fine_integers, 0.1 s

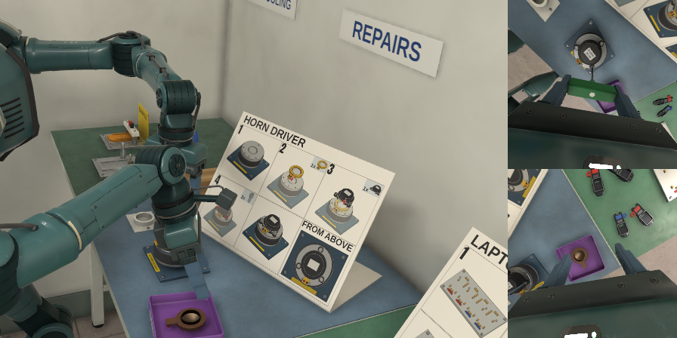R 441 -335 148, 33 -9 -94, -15 -99 4, 80. L 421 -114 176, 0 0 -100, 77 -64 0, 75. Base. Camera 293 -1089 707, 25 87 -42, 97 -24 9
44145,-33469,14762,30189,-2120,5276,8013,42143,-11371,17628,28413,13340,63,7549,0,0,0

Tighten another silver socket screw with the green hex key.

44201,-33482,14727,30190,-2123,5272,8013,42079,-11376,17131,30682,6327,-122,6557,-9,-9,0
